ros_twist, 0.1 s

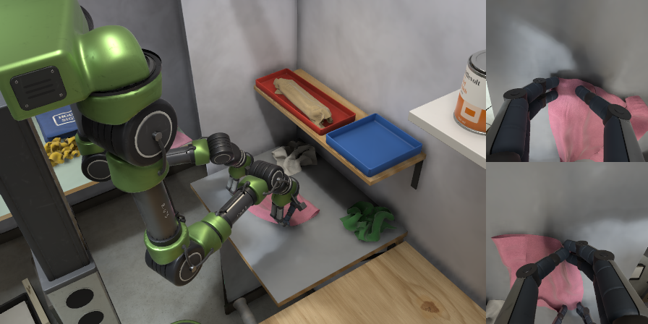R 490 -73 944, 0 0 -100, -98 -18 0, 0, tips 0 -5 144, 12 4 147, -12 4 146. L 457 127 917, 0 0 -100, 99 11 0, 25, tips 0 21 145, 12 -20 146, -12 -21 147. Base. Camera -50 -884 1997, 35 68 -64, 86 -50 -7

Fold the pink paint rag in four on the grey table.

right_twist: {linear: {x: 0.000, y: 0.000, z: 0.000}, angular: {x: 0.00, y: 0.00, z: 0.00}}
right_gripper: {position: 0.000}
right_thumb: {thumb_x: 0.000, thumb_y: 0.000, thumb_z: 0.000}
right_index: {index_x: 0.000, index_y: 0.000, index_z: 0.000}
right_middle: {middle_x: 0.000, middle_y: 0.000, middle_z: 0.000}
left_twist: {linear: {x: 0.000, y: 0.000, z: 0.000}, angular: {x: 0.00, y: 0.00, z: 0.00}}
left_gripper: {position: 0.016}
left_thumb: {thumb_x: 0.000, thumb_y: -0.018, thumb_z: 0.000}
left_index: {index_x: 0.000, index_y: 0.021, index_z: 0.000}
left_middle: {middle_x: 0.000, middle_y: 0.017, middle_z: 0.000}
cmd_vel: {linear: {x: 0.000, y: 0.000}, angular: {z: 0.00}}
